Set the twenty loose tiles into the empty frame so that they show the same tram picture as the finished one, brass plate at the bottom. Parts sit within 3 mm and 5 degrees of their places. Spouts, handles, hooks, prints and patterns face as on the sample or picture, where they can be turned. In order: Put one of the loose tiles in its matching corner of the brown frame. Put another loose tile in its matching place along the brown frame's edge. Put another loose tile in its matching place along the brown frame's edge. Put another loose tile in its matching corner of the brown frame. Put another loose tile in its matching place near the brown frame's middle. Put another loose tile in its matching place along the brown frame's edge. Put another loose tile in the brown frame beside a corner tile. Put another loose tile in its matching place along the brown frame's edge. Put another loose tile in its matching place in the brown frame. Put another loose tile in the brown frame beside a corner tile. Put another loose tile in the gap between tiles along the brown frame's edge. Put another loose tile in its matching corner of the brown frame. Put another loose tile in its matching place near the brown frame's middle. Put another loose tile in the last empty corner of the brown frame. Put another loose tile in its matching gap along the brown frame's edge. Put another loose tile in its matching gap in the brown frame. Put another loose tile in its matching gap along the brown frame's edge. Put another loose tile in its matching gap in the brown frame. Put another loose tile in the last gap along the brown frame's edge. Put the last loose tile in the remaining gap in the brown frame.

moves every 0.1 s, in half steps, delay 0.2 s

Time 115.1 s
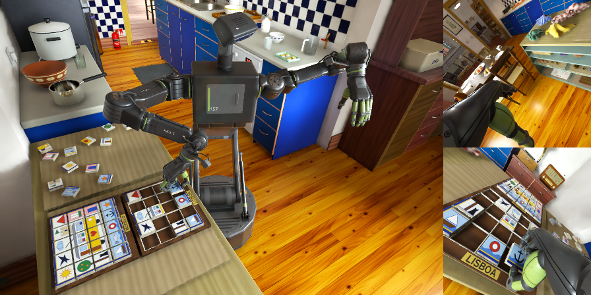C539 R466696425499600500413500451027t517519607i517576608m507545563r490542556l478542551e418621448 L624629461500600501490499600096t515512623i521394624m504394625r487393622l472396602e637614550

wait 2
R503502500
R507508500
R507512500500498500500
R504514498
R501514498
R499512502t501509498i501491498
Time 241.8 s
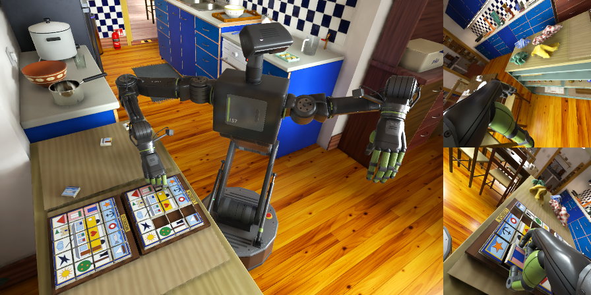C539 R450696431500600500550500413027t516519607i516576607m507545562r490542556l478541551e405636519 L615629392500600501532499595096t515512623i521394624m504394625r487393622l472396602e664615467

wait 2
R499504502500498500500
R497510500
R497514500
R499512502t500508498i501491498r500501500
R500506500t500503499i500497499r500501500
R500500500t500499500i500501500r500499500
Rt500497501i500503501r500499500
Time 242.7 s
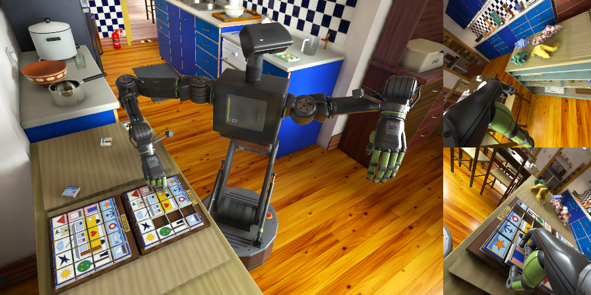C539 R450699431500600500550500414027t516519607i516576608m507545562r490543556l478541551e405637519 L614629392500600501532499595096t515512623i521394624m504394625r487393622l472396602e664615467

Rt499497502i499503502
hold
hold
Ri500502501
Ri500503501
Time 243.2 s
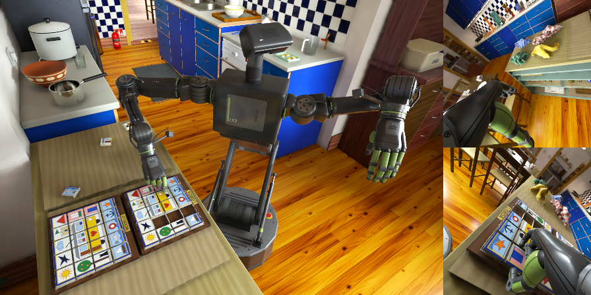C539 R450698431500600499550500414032t515515609i516578609m507545562r490542556l478541551e405637519 L615629392500600501532499595096t515512623i521394624m504394625r487393622l472396602e664615467

R498498499
Ri499503502
hold
Ri499502501
hold
R498500499i500503501
R498498499
R498490499
R496482502
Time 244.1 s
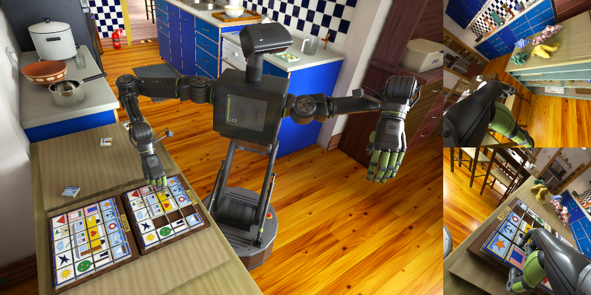C539 R449698431500600500550500414033t515515609i516580610m507545562r490542556l478541551e405637519 L615629392500600501532499595096t515512623i521394624m504394625r487393622l472396602e664615467

R483476517t500499500i500499499m500499503r500499502l500499501
R463474533500504500500i500498499m500498507r500499504l500499503
R442478552500506500500i500498499m500499508l501498506
R429486567500508500500m500499507r500499506
R422492572500510500500m500500505
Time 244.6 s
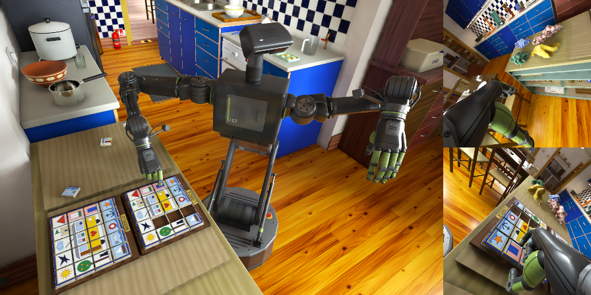C539 R442693437500600500548500413033t515514609i515580610m507543569r490541560l478540554e406635529 L615629392500600501532499595096t515512623i521394624m504394625r487393622l472396602e664615467

R422496572500508500500r500500504l500500502
R422498569501508498500r500500502l500500502
R422500569501508498500r500500502e532500571
R422500569500508500500l500500502
R422500569502508501500m499500501
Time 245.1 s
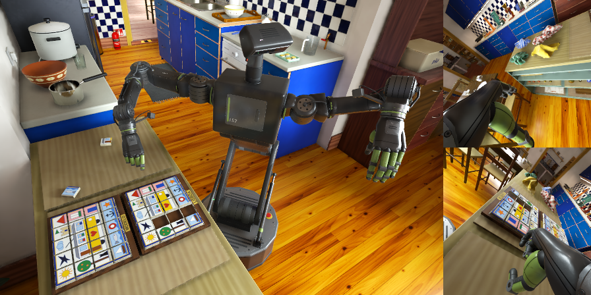C539 R422692457500600499541499409032t515514609i515580610m507543573r490540565l478539559e415633552 L615628392500600501532499595096t515512623i521394624m504394625r487393622l472396602e664615467

R422500569502510501500
R422500569500510500500
R422500569500508500500l501500500
R422500569502508501500e518508526
R422502569502508501500e517512517
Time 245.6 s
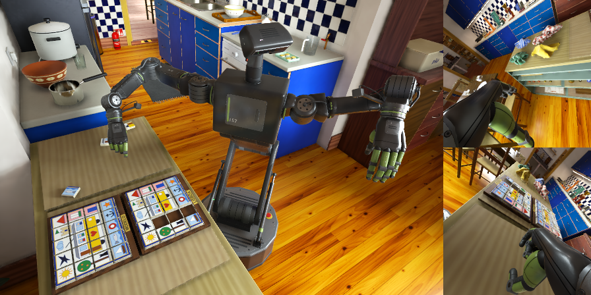C539 R401692476500600499533499406032t515514609i515580610m506543574r490540566l478539560e423633564 L614628392500600501532499595096t515512623i521394624m504394625r487393622l472396602e664615467

R422504569500508500500
R423508567500508500500
R427516565503510500500
R437520555503508500500
R450522540502506501500
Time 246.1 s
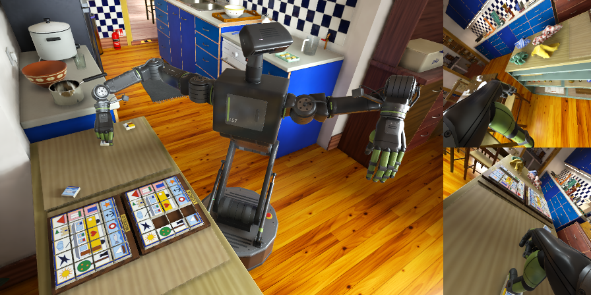C539 R380694495500600499526499403032t515514609i515580610m506543574r490540566l479539560e426635567 L614628392500600501532499595096t515512623i521394624m504394625r487393622l472396602e664615467

R469522525
R486518512
R496510502
hold
hold
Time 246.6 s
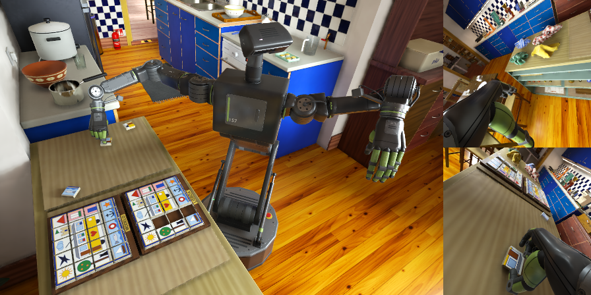C539 R373699502500600500523500403032t515514609i515580610m506543574r490540566l479539560e424636565 L614628392500600501532499595096t515512623i521394624m504394625r487393622l472396602e664615467

hold
hold
hold
hold
R502498497
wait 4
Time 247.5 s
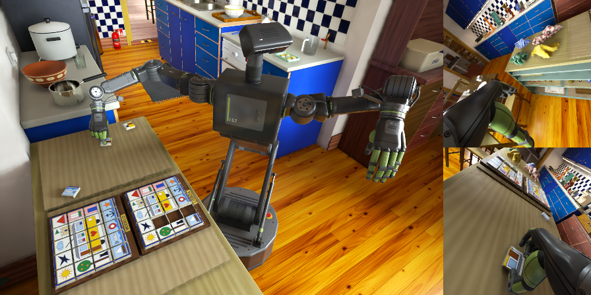C539 R373699501500600500523500403032t515514609i515580610m506543574r490540566l479539560e424636565 L614628392500600501532499595096t515512623i521394624m504394625r487393622l472396602e664615467

hold
hold
R497506500
R494514501500498500500
R496518499
R498516499
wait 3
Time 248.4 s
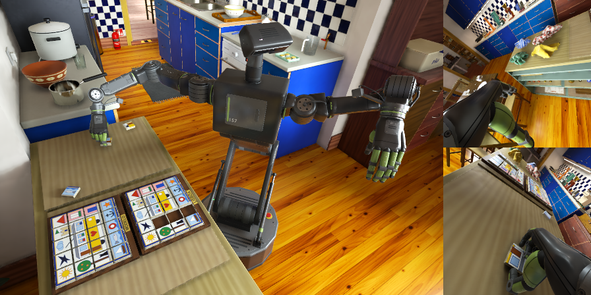C539 R372703502500600500524500403032t515514609i515580610m506543574r490540566l479539560e424637564 L614628392500600501532499595096t515512623i521394624m504394625r487393622l472396602e664615467

Rt501505498i501495498
hold
Rt501504498
Rt499500500i499500500
Rt500504500i501495499m501500497r500501498l500500498
Rt500509499i501491498r500500497l500500497
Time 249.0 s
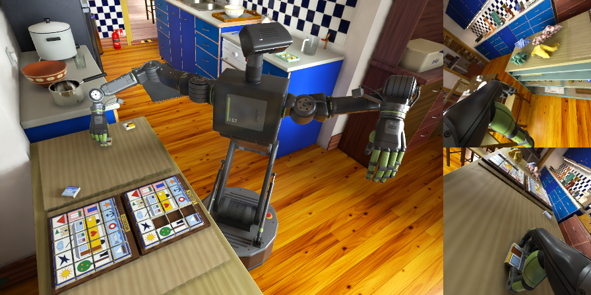C539 R372703502500600500524500403028t516517607i516577608m506543574r490540566l479539560e424637564 L614628392500600501532499595096t515512623i521394624m504394625r487393622l472396602e664615467

Rt501511498i501490497m500500497r500500497l501500497
Rt502513496i502488496m500500497r500500497l501501497
Rm500500497r500500497
Rt501512496m500500497r500500497l500500498
Rm500500497r500500497l500500498
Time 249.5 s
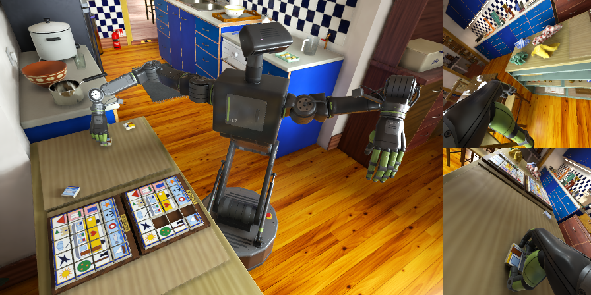C539 R372702502500600500524500403026t516518608i516575608m506544570r490540562l479540556e424637564 L614628392500600501532499595096t515512623i521394624m504394625r487393622l472396602e664615467

R500494497m500500497l500500498
R500486497m500500497r500501497l500501498
R507472490500498500500
R518460476m500501498l500501498
R533456455500498500500
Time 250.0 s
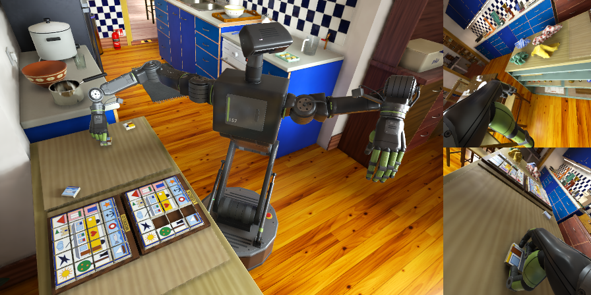C539 R372701502500600500524500403026t517518607i516576608m506544565r490541558l479540553e424637565 L614628392500600501532499595096t515512623i521394624m504394625r487393622l472396602e664615467

R551460434500496500500m500501498r500501499l500501499
R562472419500494500500
R566486414500494500500
R565494411501494498500r499501499
R565496411500494500500e477500473
